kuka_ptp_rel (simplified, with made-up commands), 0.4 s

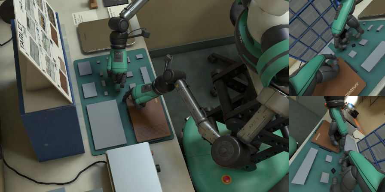R joints 67 46 -76 87 98 -53 -52, 511 -117 18, -1 1 -100, 18 98 0, 27, tips 16 18 107, 16 76 108, 7 44 74, -10 40 66, -22 39 60. L joints 52 31 -77 111 13 -76 68, 458 2 12, 4 -1 -100, -98 18 -4, 0, tips 32 -78 95, 29 -111 121, 5 -41 64, -10 -38 59, -22 -37 55. Torso joints 228. Base. Camera 604 914 1370, -10 -57 -82, -99 15 1

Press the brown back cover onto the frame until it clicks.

L: PTP_REL {A1 0.45, A2 0.02, A3 0.53, A4 0.26, A5 0.74, A6 -0.46, A7 -0.49}
L: SET_index({index_x 0.0, index_y 1.3, index_z 0.4})
